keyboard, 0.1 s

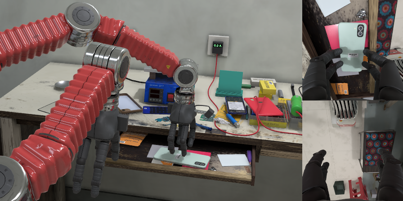R -99 504 866, -9 100 2, 20 0 98, 126, tips 18 -74 147, 18 74 147, -18 74 147, -18 -74 147. L 111 664 1298, 0 100 0, -35 0 -94, 50, tips 18 33 147, 18 -33 147, -18 -33 146, -18 33 147. Camera 712, 1 37 93, 100 -3 0

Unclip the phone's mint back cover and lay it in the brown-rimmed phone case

L> a1 f6 w1
